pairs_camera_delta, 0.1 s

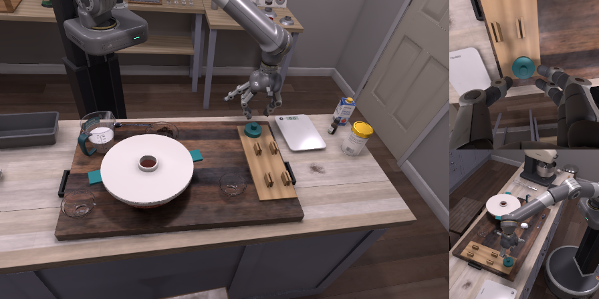R 127 -150 1130, -12 69 72, -99 -10 -8, 46, tips 0 -36 176, 30 33 178, 0 33 178, -30 124 157. Base. Camera 852, 12 -69 -72

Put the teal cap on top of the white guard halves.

position x=+0 y=+2 z=+2 rotation rx=+0.0 ry=+0.1 rz=+0.0 grip=+1 thumb thumb_x=+0 thumb_y=+0 thumb_z=+0 index index_x=+0 index_y=+0 index_z=+0 middle middle_x=+0 middle_y=+0 middle_z=+0 ring ring_x=+0 ring_y=+0 ring_z=+0 | base forward=+0 left=+0 turn_left=+0.0
